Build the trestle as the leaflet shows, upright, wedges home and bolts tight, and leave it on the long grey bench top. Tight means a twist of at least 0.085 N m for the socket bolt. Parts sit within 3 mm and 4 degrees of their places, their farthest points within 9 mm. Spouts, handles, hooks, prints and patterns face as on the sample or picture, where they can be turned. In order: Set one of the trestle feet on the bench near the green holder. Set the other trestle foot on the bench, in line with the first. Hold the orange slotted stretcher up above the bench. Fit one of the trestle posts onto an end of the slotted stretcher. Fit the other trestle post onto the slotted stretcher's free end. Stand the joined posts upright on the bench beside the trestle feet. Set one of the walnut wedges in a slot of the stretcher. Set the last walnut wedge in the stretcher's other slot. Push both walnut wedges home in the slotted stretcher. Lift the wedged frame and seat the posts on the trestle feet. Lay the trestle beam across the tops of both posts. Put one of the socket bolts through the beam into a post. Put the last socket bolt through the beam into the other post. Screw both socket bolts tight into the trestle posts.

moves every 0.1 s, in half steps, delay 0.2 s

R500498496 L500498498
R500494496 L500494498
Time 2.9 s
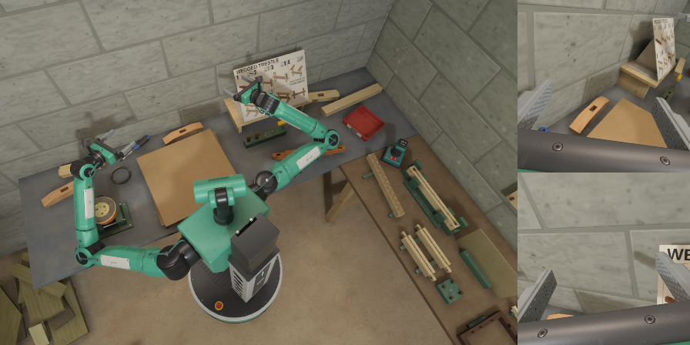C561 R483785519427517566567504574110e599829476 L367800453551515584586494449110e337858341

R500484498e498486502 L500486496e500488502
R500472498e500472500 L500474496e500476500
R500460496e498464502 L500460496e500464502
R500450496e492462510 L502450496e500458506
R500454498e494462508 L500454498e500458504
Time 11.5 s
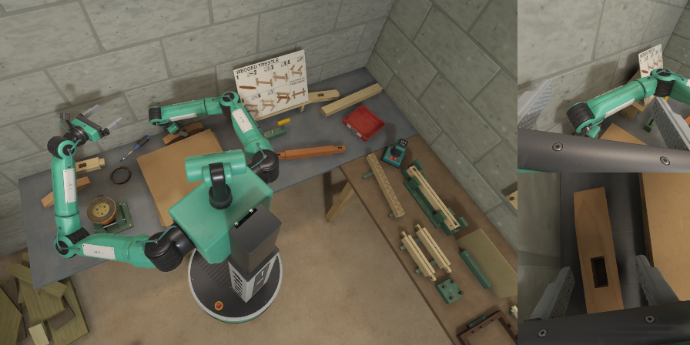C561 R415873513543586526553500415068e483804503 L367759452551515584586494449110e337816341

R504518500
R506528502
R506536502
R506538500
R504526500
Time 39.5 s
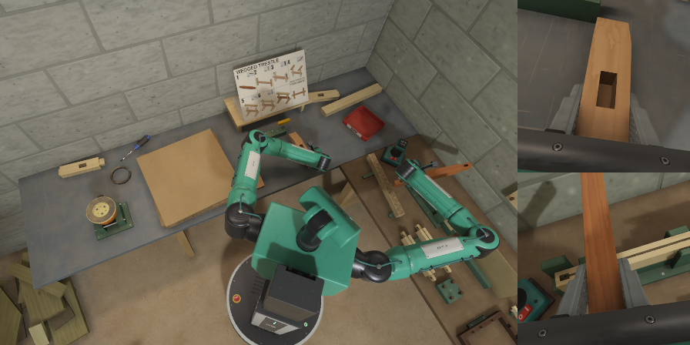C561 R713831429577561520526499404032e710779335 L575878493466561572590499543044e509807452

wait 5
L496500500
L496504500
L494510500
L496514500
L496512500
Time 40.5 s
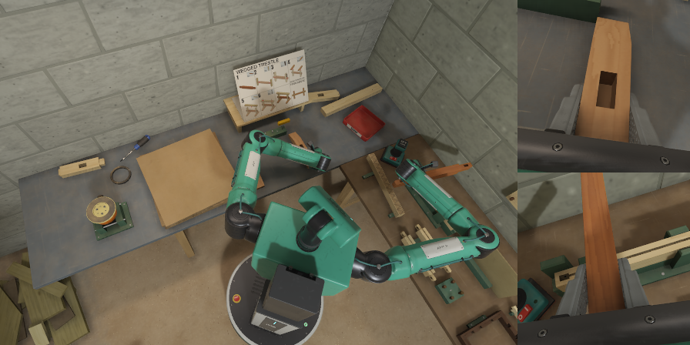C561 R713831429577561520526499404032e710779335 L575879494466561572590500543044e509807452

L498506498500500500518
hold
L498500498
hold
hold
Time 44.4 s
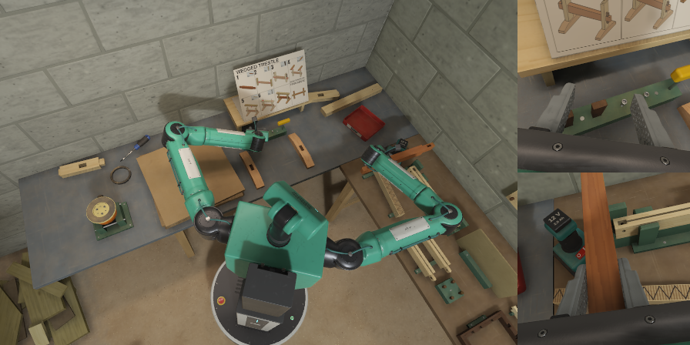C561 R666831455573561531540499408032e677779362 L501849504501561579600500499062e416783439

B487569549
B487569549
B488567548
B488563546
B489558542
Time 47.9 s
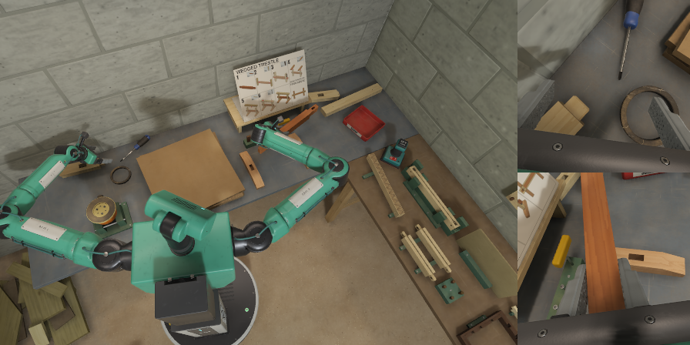C561 R548831487559561553568499426032e588779402 L316857461534583545576504435109e291787347

L397522465500560490500e515532548
L413538469502554490500e524536563
L443554480504538492500e526538561
L470558487502524496500
L488544494
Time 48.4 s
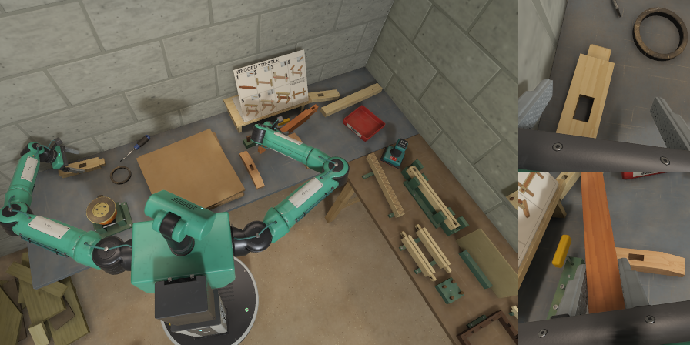C561 R548831488559560553568499426032e588778402 L292865453557579524538500408109e295795357

L498518498
L502506496
hold
hold
hold
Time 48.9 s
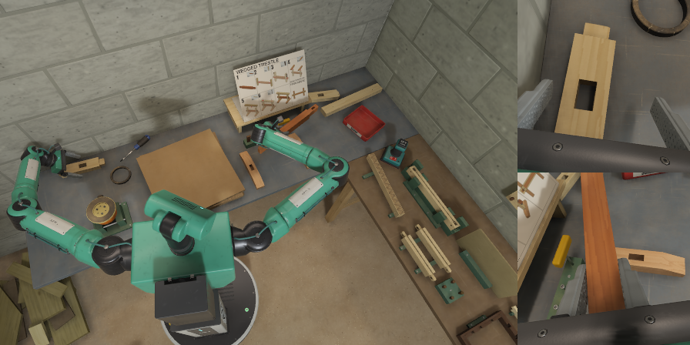C561 R548831487559561553568499426032e588779402 L291871453558579521534500406109e296799361

hold
hold
L502496498
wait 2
L504510498
L506524498
L506540498
L508546498500502500500
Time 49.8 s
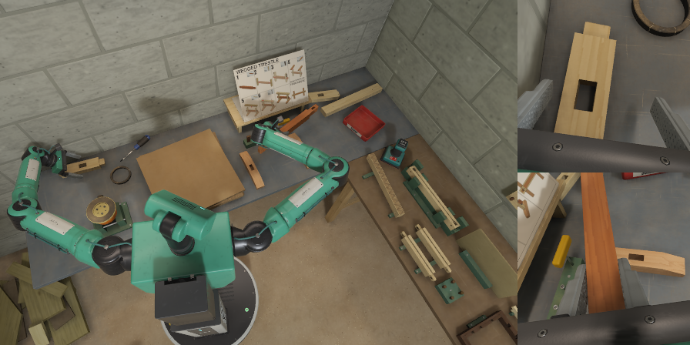C561 R548831487559561553568499426032e588779402 L291874453558579521534500406109e297800361

L506538500
L504522500
L502506498
hold
hold
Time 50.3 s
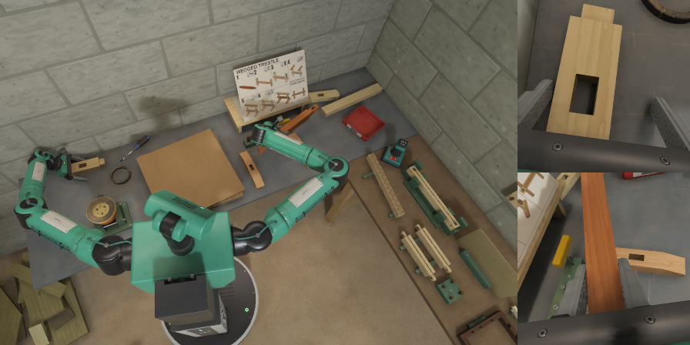C561 R548831487559561553568499426032e588779402 L292882453558579521533500406109e299804364

L502498498502500500460
L502498498502500500460
L500498498500500500460
L500498500500500500460
L500498498500500500460
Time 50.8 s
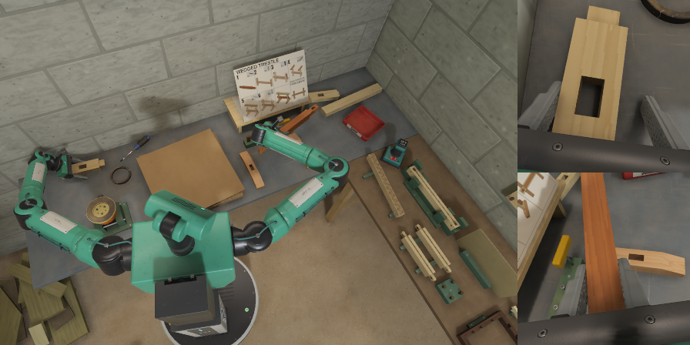C561 R548831487559561553568499426032e588779402 L292882453558579521533501406068e299804364

L502498498500500500490
L502498498500500500490
L502498498500500500490
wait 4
R502496490 L500492498
R503496480 L500482498
R505496456 L502460498
R510498432 L504442498498496500500
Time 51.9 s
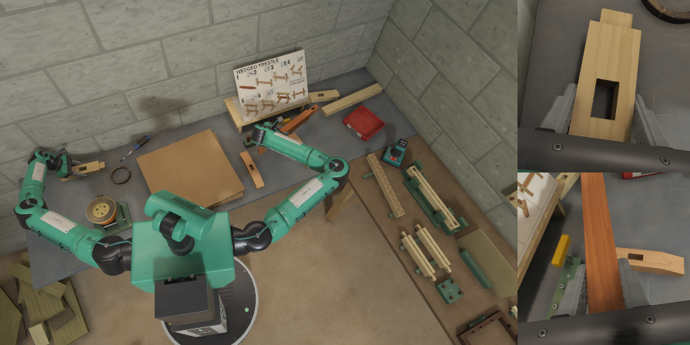C561 R548831486559561553568499426032e589779401 L292881453558579521533500406055e298804363

R514498420 L512424496490488500500
R514498424 L526420497482480499500
R510498448 L550430500474472497500
R505498470 L570446500466464495500e494460494
Re502498498 L584462501462460493500
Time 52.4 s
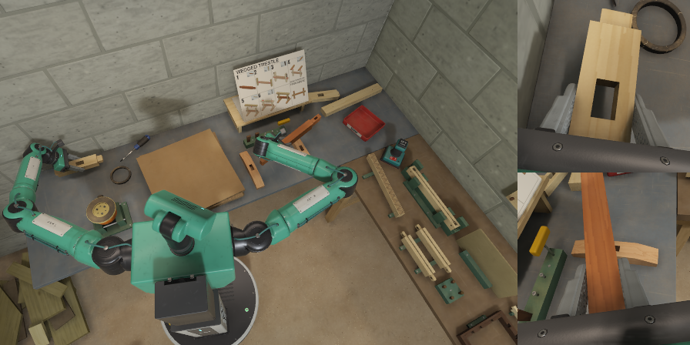C561 R550831469559560554568499426032e596781393 L296865453556580520543492410055e295796358

L594470499462458489500
L598474499462456485500
L596474499465456483500
L596470501465456481500
L594466501467458479500
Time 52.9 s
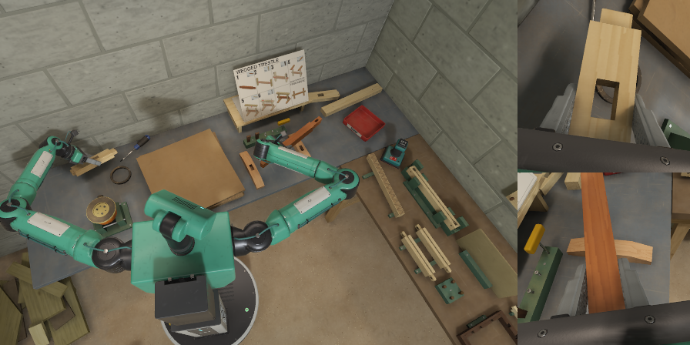C561 R551831468559561553568499426032e597782391 L320857454558580514569460440055e294788357

L588464501473462477500
L578464500479468479500
L552472500486478486500
L530482501492488492500
L512492498
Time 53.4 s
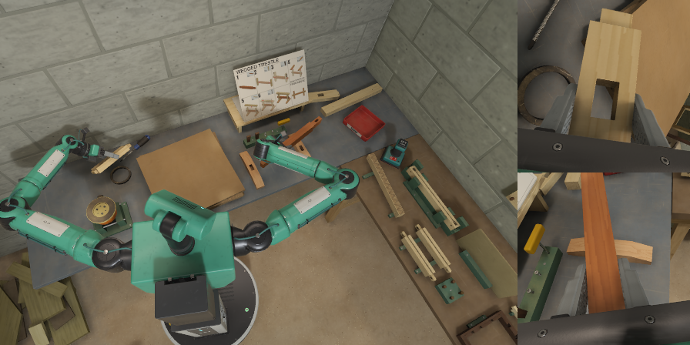C561 R551831468559561553568499426032e597782391 L343848455568572517573435479055e294786357

hold
hold
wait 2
R502498496
hold
L500498498
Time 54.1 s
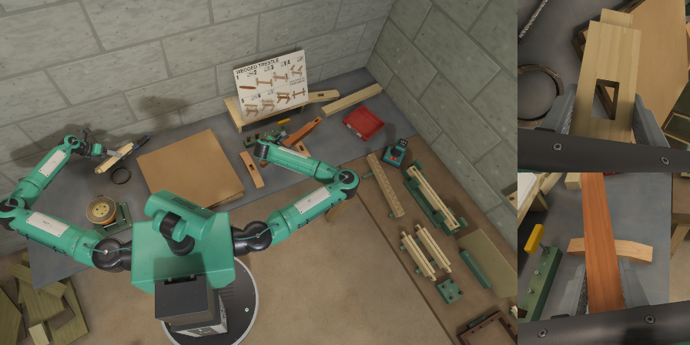C561 R551831468559561553568499426032e597782391 L345848455569571517573434482055e294786357

hold
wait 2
B500499501
B499494503
B499487506
B498479510
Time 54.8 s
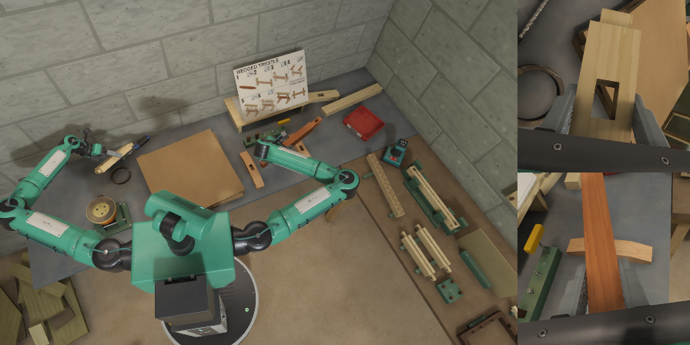C561 R551831468559561553568499426032e597782391 L344848455569571517573434482055e294786357

B498472513
L504496498 B497466516
B497460519
B496454522
B496449524
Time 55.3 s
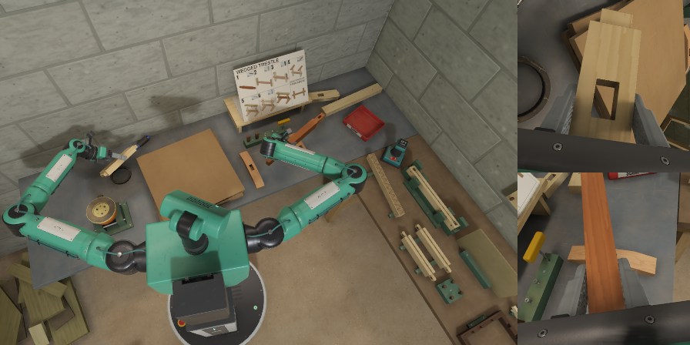C561 R557831473556561556571499430032e606782397 L352848451568571520573434485055e305786351

B495444527
B495439529
B495435531
B495432532
B495430533
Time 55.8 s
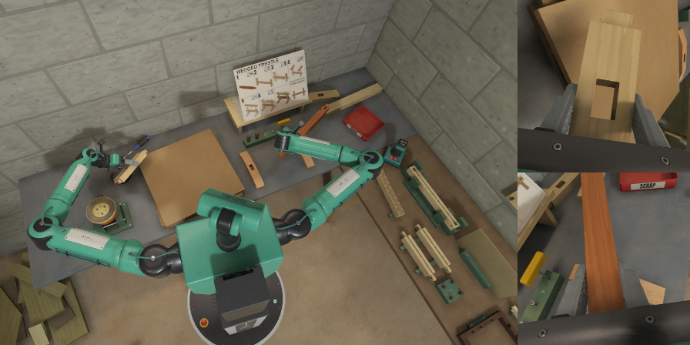C561 R570831485551561561577499437032e625782413 L368848443566571527574434492055e329786340

B495428534
B495426535
B495425536
B495426536
B495427535
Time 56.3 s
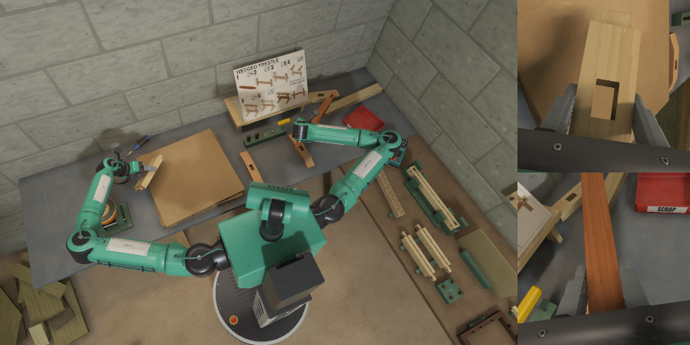C561 R587831504542561568585499448032e653782444 L393848435561571535575434503055e372786327

B495428534
B495430533
B495433532
B495436530
B496440529
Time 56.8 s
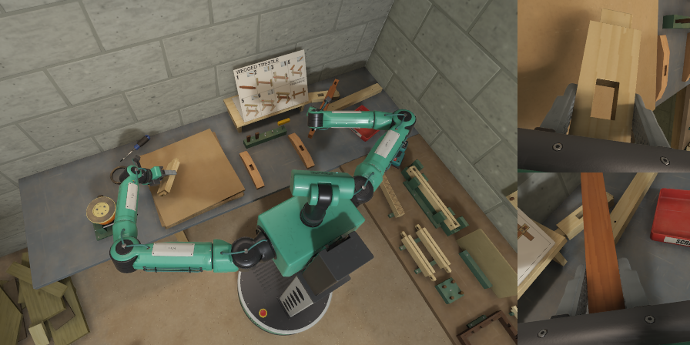C561 R599831522534561572591499458032e669782466 L413848431557571542574434511055e401786321

B496445526
B496450524
B496455521
B497461519
B497468515
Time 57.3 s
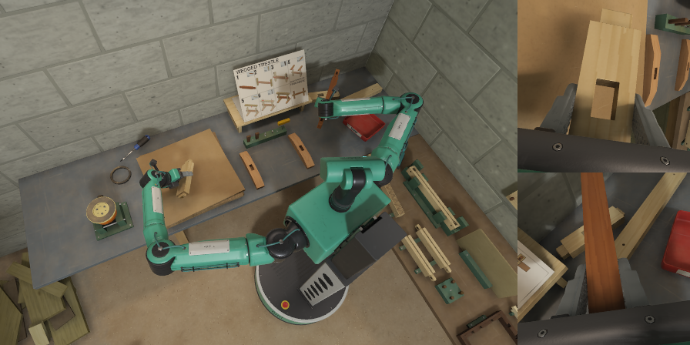C561 R608831540526561575595499468032e685782494 L433848430552571548573434519055e436786319

B498475512
B498481509
B499488506
hold
hold
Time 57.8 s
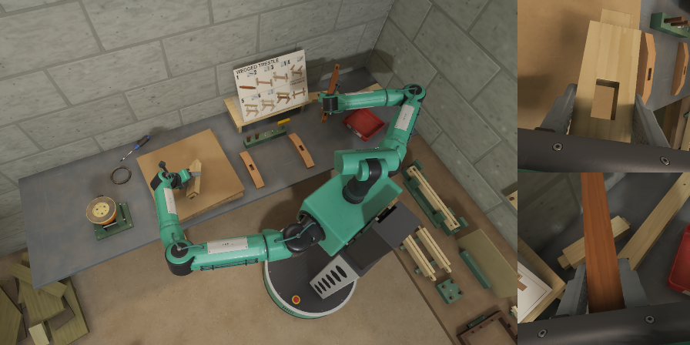C561 R611831547523561576596499472032e690782505 L441848430550571550572434522055e449786319

hold
hold
hold
hold
R500488494500498498500 L508492504500498498500
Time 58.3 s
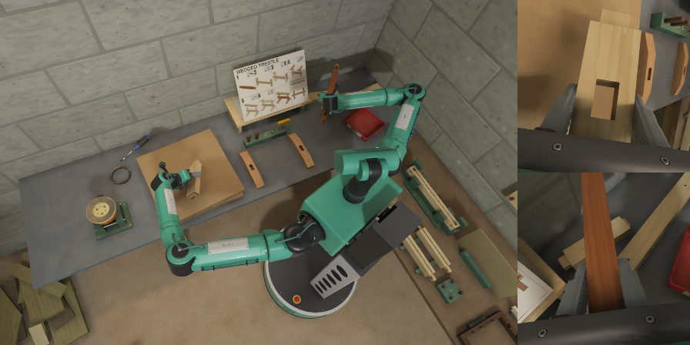C561 R610831547523561576596499472032e690782505 L440848429550571550572434522055e449786319

R494474490500494496500 L516486512500494494500
R489446482500484492500 L533474531500484486500
R487420476500474488500 L548462550503476476500
R489402470499462482500 L560448564505468470500
R489394468501454476500 L566442570507462464500
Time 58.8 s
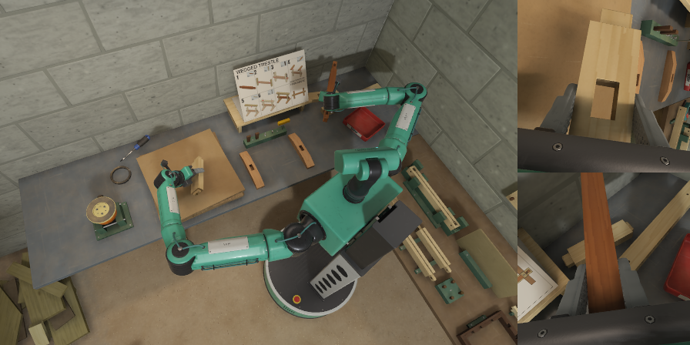C561 R608821543518560578598493483032e692779504 L446843436551565556562427529055e448786320

R491390468503450474500e529476479 L566436574509458462500e500496514
R491388468505450472500e527474479 L562436574511458462500e498496514
R491388468509450472500e523478481 L558432572515458462500e500500514
R489390466511450474500e521484483 L558434572519458465500e497506518
R487390464513448474500e516486485 L558436572521458467500e499510528
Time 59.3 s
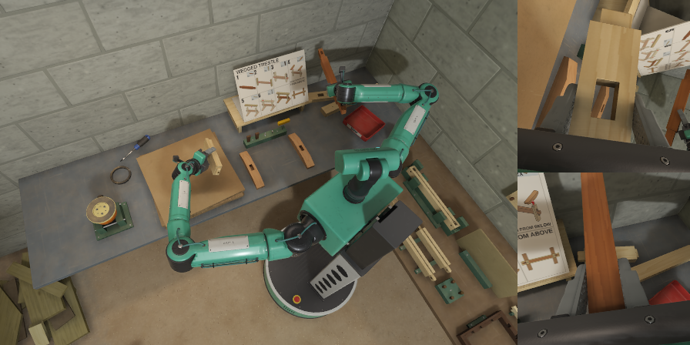C561 R605796536498558581594473522032e698775499 L461829454546545576526411537055e448785322

R483390463515448476500e512484486 L562444572523460469500e495520538
R477392463517448479500e504480490 L562456568521466475500
R469396463519450479500e502474494 L560472560517474481500
R453414461521450481500e490474502 L553482548512484488500
R437438462523450483500e486480508 L543492533506492494500
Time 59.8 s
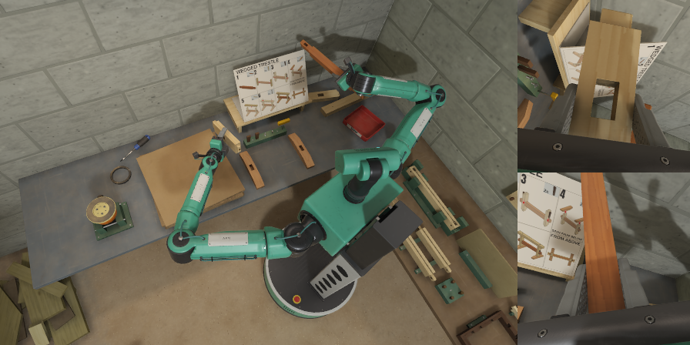C561 R599765526468552579562448559032e703769494 L478815475524518595488403521055e447789333

R425480470524448485500e486496510 L527496519
R419518479526448489500e492510508 L514496508
R418554487526450491500 L506498502
R424576494526450493500
R430586498526448495500
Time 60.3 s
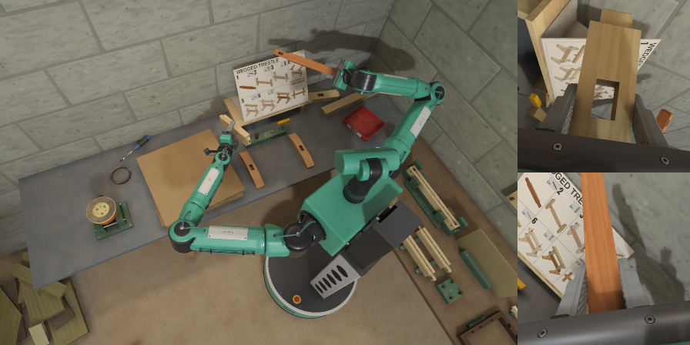C561 R582761520442543569527430566032e701767496 L484815480521515597485403518055e447790340

R434590500526448497500
R438592502528450499500
R440594502528450503500
R440594500528448505500e488520512
R440594500526448507500e475510519
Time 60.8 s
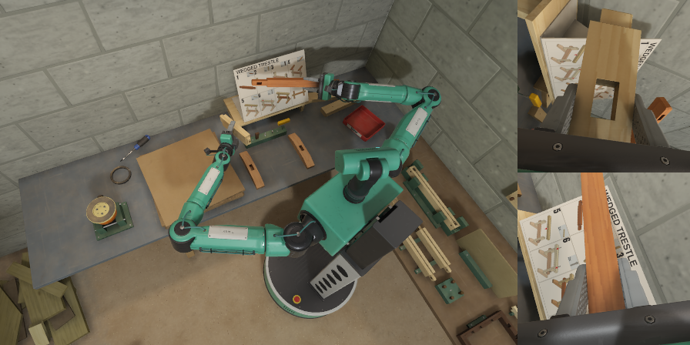C561 R563784520416531544495414551032e702777497 L484815480521515597485403518055e447790340

R440592498526450509500
R438590496524454511500
R436578494520460511500
R440564492516468508500
R456542491510480504500
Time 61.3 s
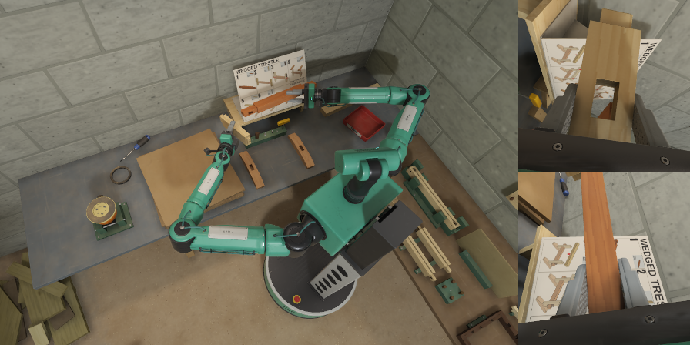C561 R545810520401517504485404523032e690781505 L484815481521515597485403518055e447790340

R474520491504490502500
R490504496
hold
hold
R502496498498500502500
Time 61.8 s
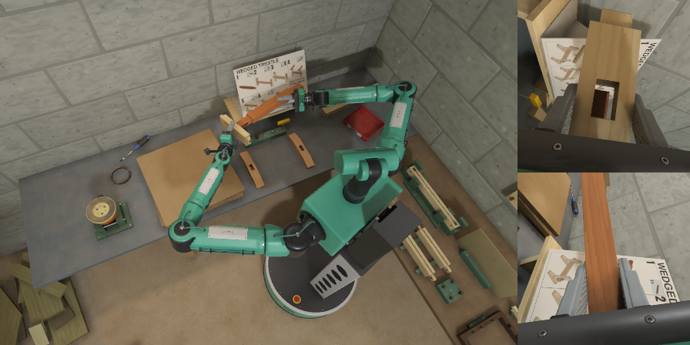C561 R538817518401515494484403517032e681782509 L484815480521515597485403518055e447790340

L502498498
R500496498500500502500
hold
hold
L506496500502498500500
L512496504
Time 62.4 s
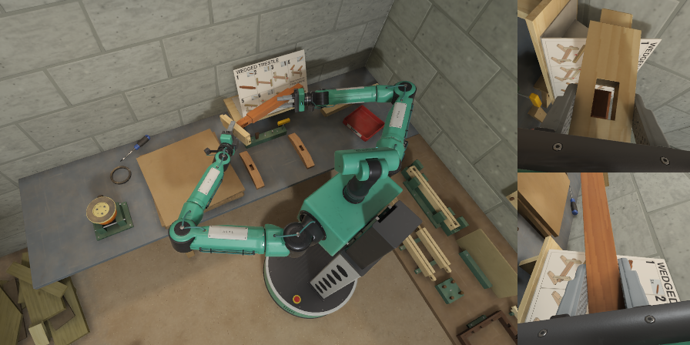C561 R538817519401514494485403518032e681783509 L484815480521515597485403518055e447790340

L518498509
L522498513500500502500
L522498511
L516496508
hold
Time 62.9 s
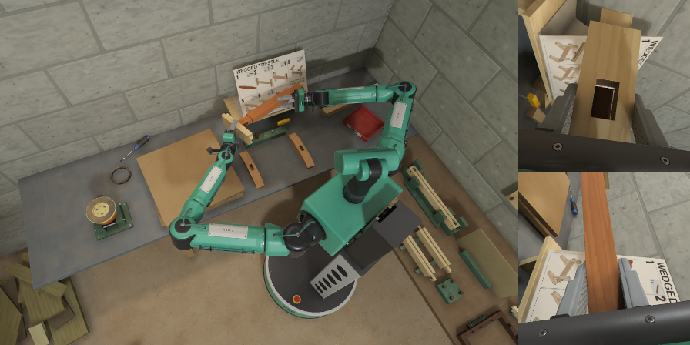C561 R538816519401514494485403518032e681783509 L488815483520514597486403517055e447789344

L506496500
R498498494
hold
hold
R496496494 L508496502
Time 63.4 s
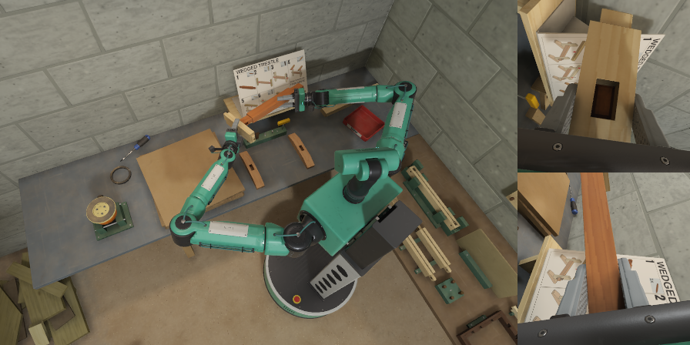C561 R538817519401514494485403518032e682783509 L489815484520515597486403517055e447789345

R492496490 L512496504
R485496484 L518498509
R481496479 L522498513
R479498479 L524498515
R479496479 L526496515
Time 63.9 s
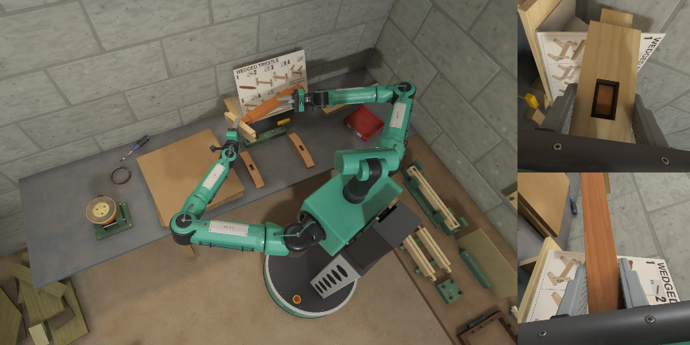C561 R537816517401514494485403518032e680785509 L491815485519515597486403517055e448788348

R481496479 L524496513
R485496482 L520496509
R488496486 L514496506
R490496490 L510496502
hold
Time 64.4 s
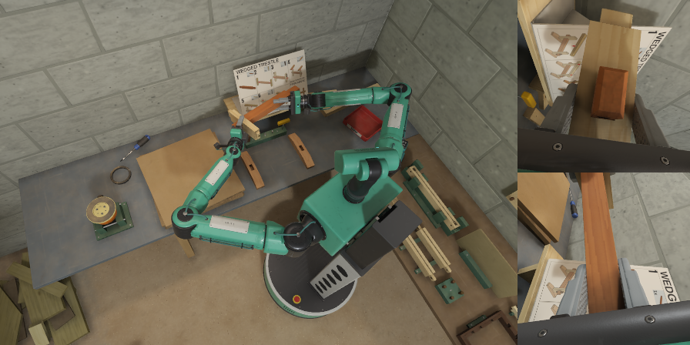C561 R533817514401514494485403518032e678788510 L495815489519515597486403517055e448788352

hold
hold
R496496494 L506498500500500500500
R500498498500500500522 L502498498
R500498498
L498496498
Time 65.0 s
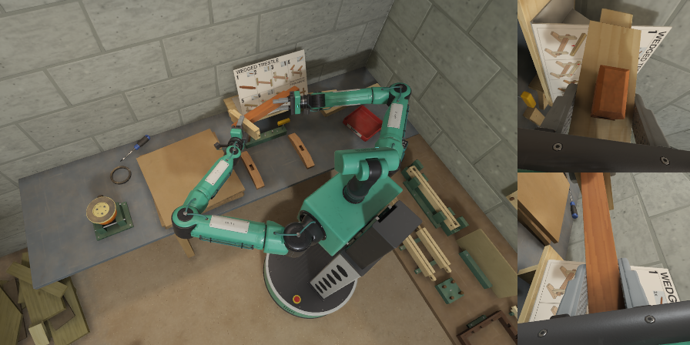C561 R533816514401514494485403518033e678787511 L495815489519514597486403517055e448788352

R502498498
hold
hold
hold
hold
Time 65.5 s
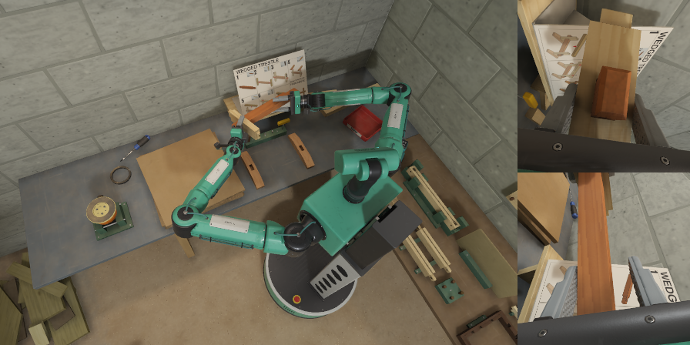C561 R533816514401514494485403518054e678787510 L495815489519516597487403518055e448787352

hold
R500498496
hold
hold
R500498496
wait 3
Re494488502
Re488480504
Re488472502
Re484468504
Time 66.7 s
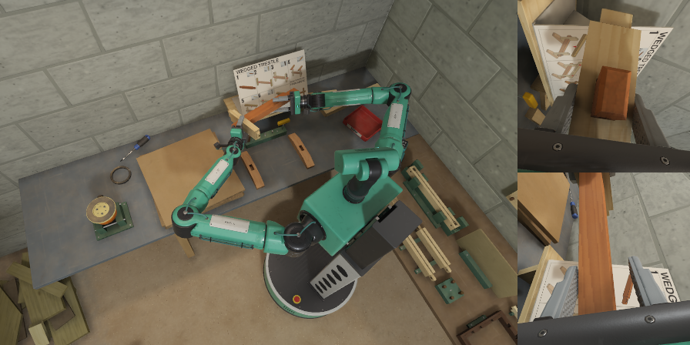C561 R533817514401514494485403518054e677786511 L494815489519516597487403518055e448786352

Re486460502
Re482450501
Re476448501
Re470442501
Re464434499
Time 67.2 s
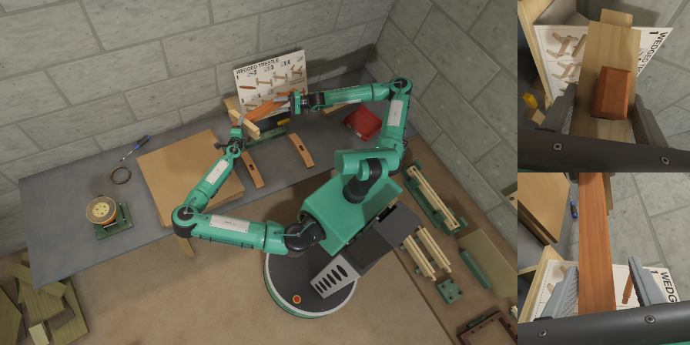C561 R533817514401514494485403518054e675778511 L494815489519516597487403518055e448787352

Re458428495
Re452426493
R500498498500502500500e462450495
Re480476497 L502494498
hold
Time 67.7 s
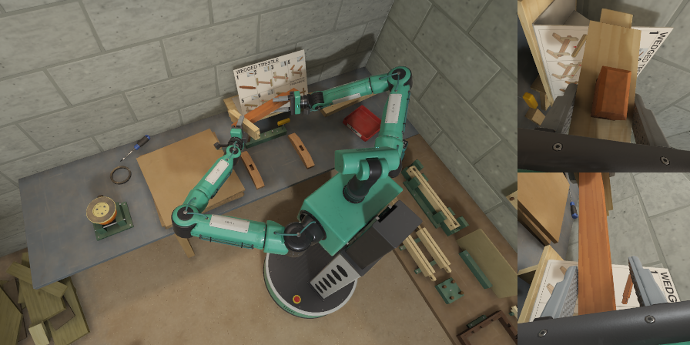C561 R533817514401514494485403518054e667760509 L494815489519516597487403518055e448787352

hold
hold
hold
R504496492
R510494486e518518503
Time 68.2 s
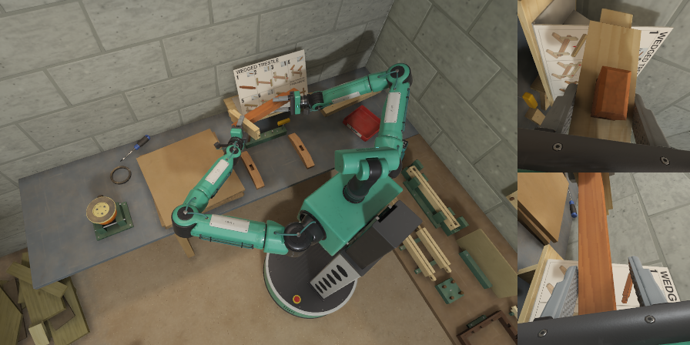C561 R533817514401514495485403518054e665757509 L495815489519516597487403518055e448786352

R525490473500502500500e548540499
R539488463502504498500e566552494
R545488467502512496500
R543490477502518496500
R541494481502522494500e523466481
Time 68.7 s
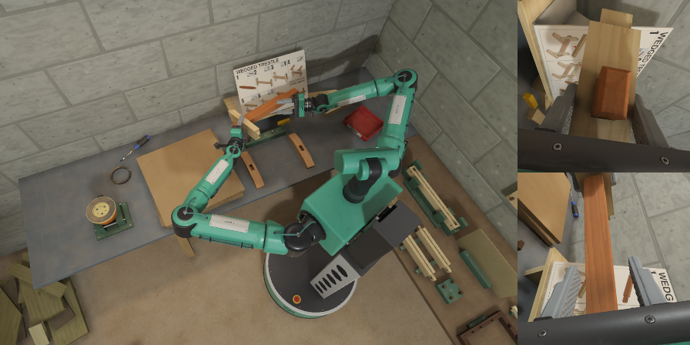C561 R538815509401515497485403518054e675764508 L495815489519516597487403518055e448787352

R538494491504526492500e521470483
R540498503504530490500e522486485
R540500511502534490500e520498491
R540504515502536488500e514504494
R547502521502546486500e504492496
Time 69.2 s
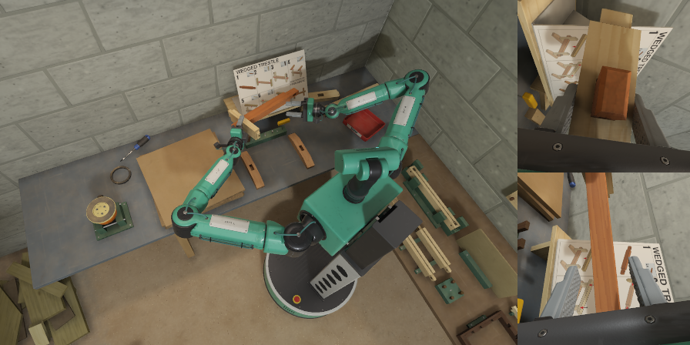C561 R549814507404521521483403519054e684760503 L494815489519516597487403518055e448787352

R559506532501558480500e488476498
R569508538499568478500e474476505
R573508540497570476504e466490513
R575508540493570478500e452488515
R573506540491572480505e443488520
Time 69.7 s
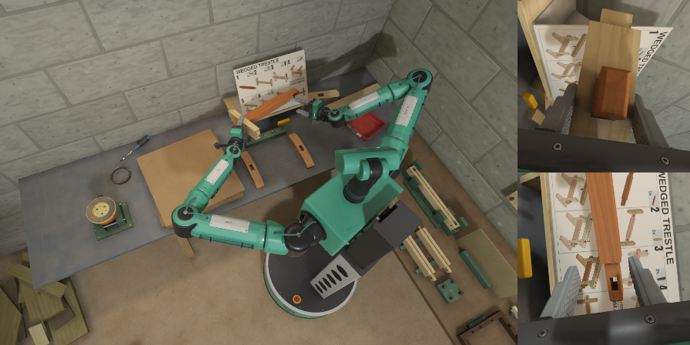C561 R564815516430534562480406528054e685757502 L494815489519516597487403518055e448787352

R571506540489572480500e439488520
R571508540487572482504
R571506538486572486500
R569506536484572488500
R567508536480572489500
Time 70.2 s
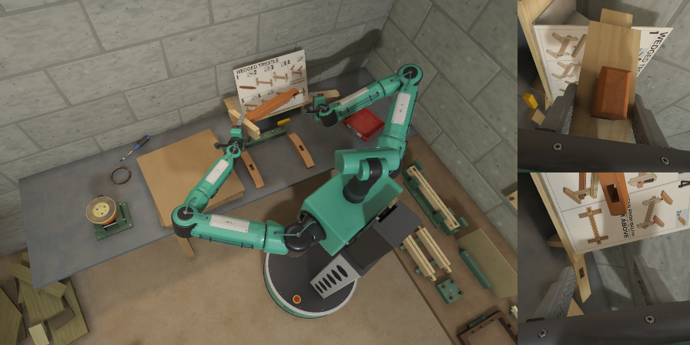C561 R583818527487550585487414549064e674755506 L494815489519516597487403518055e448787352

R565510536480572491505
R561512536480570495500
R557514534478570497503e478510509
R555516534478570501500e482514509
R551518534480570503503e482522511
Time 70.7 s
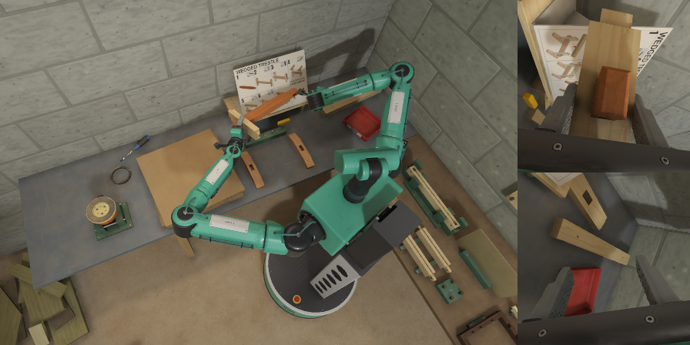C561 R600821537542564565517424563072e665754508 L494815489519516597487403518055e448786352

R547520533480570505500e488526512
R541522533480568509503e488528512
R535524535480568511500e488530512
R531526535482568513503
R525526537486568516500
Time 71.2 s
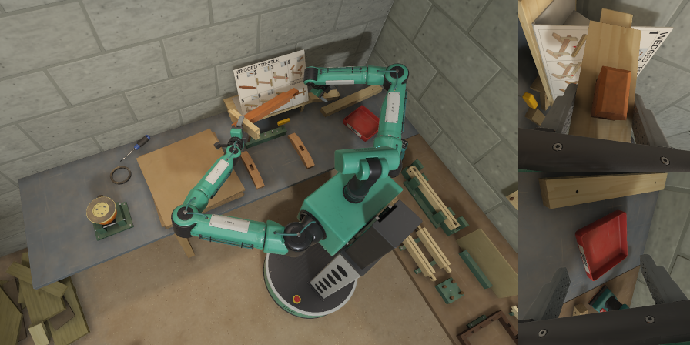C561 R613828547565575509563440549078e662761511 L494815489519516597487403518055e448786352

R521528539487568518500
R517530541489568520500
R513534540491568520500e484538510
R509534542495568522500e484534510
R503534544497568522503
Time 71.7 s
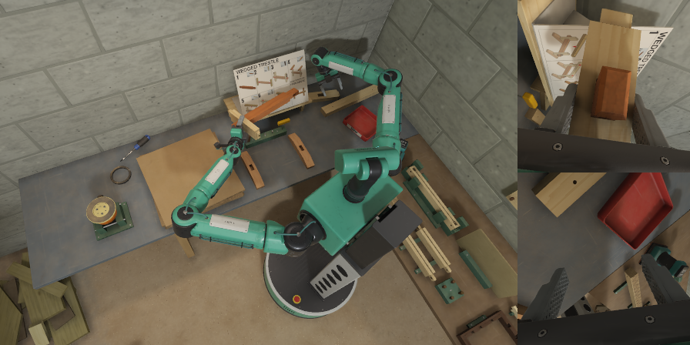C561 R618837558543583463590456505081e660771514 L495815489519516597487403518055e448786352

R501536544499568522500
R497538546501570522500
R495540548505570522500
R493540548509568520500e512532500
R491542548511568520500
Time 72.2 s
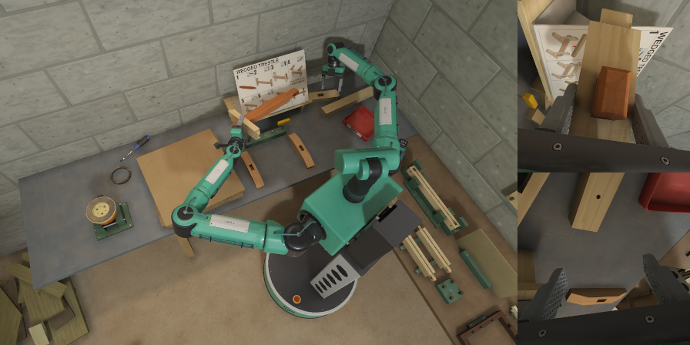C561 R618848571496587450581474448084e661783515 L495815489519516597487403518055e448786352

R488542550513570518500
R490550550515568516500
R489556548516564514500
R487562538514554510500e526526493
R487566528512538506500e506524498
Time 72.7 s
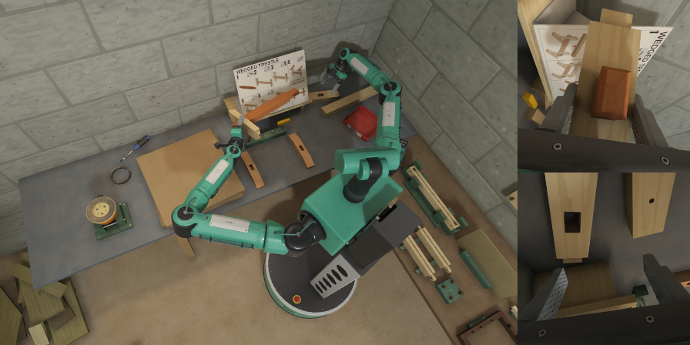C561 R615861585458588476538493408084e671790513 L495815489519516597487403518055e448786352

R490554516508522504500
R492534504504510502500
R496514498
hold
hold
